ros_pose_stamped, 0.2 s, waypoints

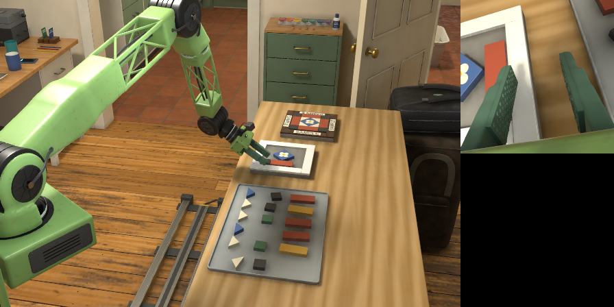R 995 64 901, 43 -69 -58, -85 -52 -1, 45. Base. Camera -309 -1047 1886, 62 62 -49, 70 -71 -1
pose: {position: {x: 0.9953, y: 0.0640, z: 0.9012}, orientation: {x: 0.775, y: -0.435, z: 0.402, w: 0.221}}
gripper: {position: 0.0453}
base: {forward: 0.0000, left: 0.0000, turn_left: 0.000}

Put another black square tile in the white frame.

pose: {position: {x: 0.9479, y: 0.0251, z: 0.9085}, orientation: {x: 0.776, y: -0.433, z: 0.401, w: 0.224}}
base: {forward: 0.0002, left: 0.0000, turn_left: 0.000}
